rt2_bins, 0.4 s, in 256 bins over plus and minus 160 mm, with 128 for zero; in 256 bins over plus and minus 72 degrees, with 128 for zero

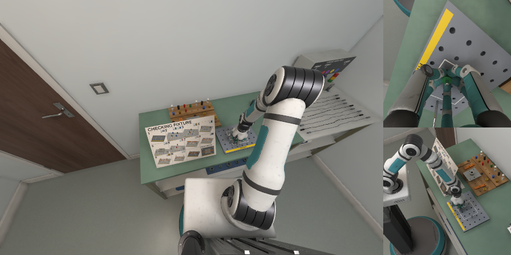R 494 -138 45, 4 -3 -100, 99 -10 4, 13, tips 0 -15 145, 14 -5 145, 8 12 145, -9 12 145, -14 -5 145. Base. Camera 16 186 861, 59 0 -81, 0 -100 0

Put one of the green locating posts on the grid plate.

0 128 128 122 128 128 128 255 128 128 128 128 128 128 128 128 128 128 128 128 128 128 128 128 128 128
